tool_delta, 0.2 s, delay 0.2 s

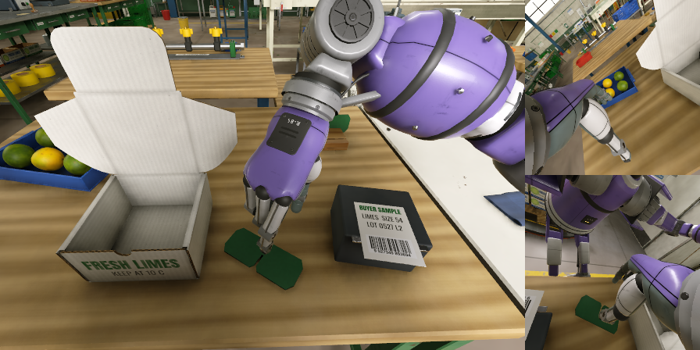R 26 241 184, -3 100 0, -57 -2 -82, 40, tips 15 9 125, 15 86 125, 6 44 73, -10 40 65. L -468 164 187, 0 100 0, -5 0 -100, 96, tips 15 12 123, 21 -106 124, 4 -106 125, -13 -107 122. Base. Head -12 41. Camera 356, 0 66 76, 100 0 0

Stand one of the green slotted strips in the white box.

R511496567500502495499t500501500i500499500m500500501r500500501 L500500500 B500500500 E501500
